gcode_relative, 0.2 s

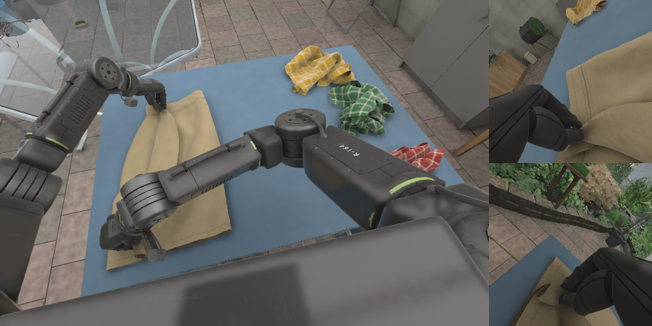R 248 212 832, 0 3 -100, -5 100 3, 0, tips 12 32 104, 18 43 106, 4 45 105, -11 39 102, -23 40 92. L 655 142 829, 1 -2 -100, -63 78 -3, 0, tips 13 -31 105, 18 -43 106, 3 -40 105, -11 -38 102, -24 -40 92. Base. Head -12 60. Camera 119 -12 1330, 49 -10 -87, -21 -98 0

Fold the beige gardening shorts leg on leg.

T1 G91 G1 X0.1 Y1.4 Z-5.1 A0.3 B0.0 C0.0 S0.0
T2 G91 G1 X1.4 Y1.4 Z-3.2 A1.8 B1.5 C-0.5 S0.0
